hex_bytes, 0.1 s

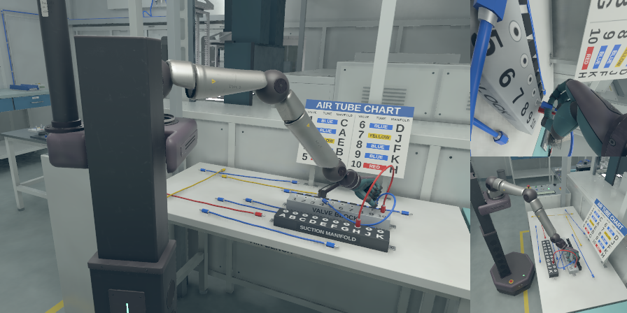R 516 491 1065, 70 63 -32, 42 -1 91, 0, tips 18 36 106, 18 57 108, 6 45 62, -10 43 56, -22 42 51. Base. Camera 554, 1 29 96, 100 -2 0

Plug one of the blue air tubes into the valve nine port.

8237F77E77FD854809FF8800800800800800800800800800800800800800800800800800800
